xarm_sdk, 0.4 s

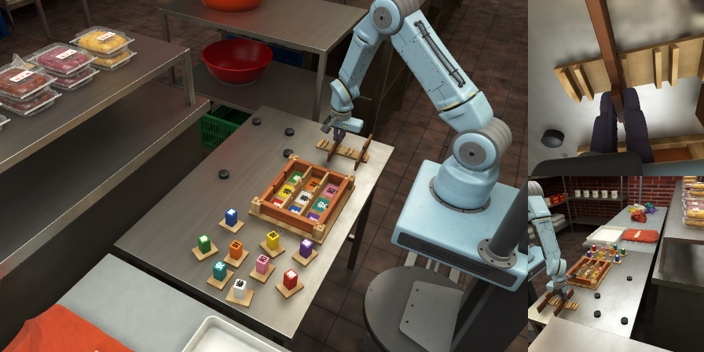R 484 -156 58, -1 0 -100, -100 -4 1, 7. Camera 142 1046 938, 35 -67 -66, -88 -48 3
arm.set_servo_cartesian([483.9, -156.0, 57.9, 179.6, -0.1, -87.8])
arm.set_gripper_position(82)

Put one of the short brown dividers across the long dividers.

arm.set_servo_cartesian([484.2, -142.2, 97.4, 179.7, -0.1, -83.3])
arm.set_gripper_position(2)
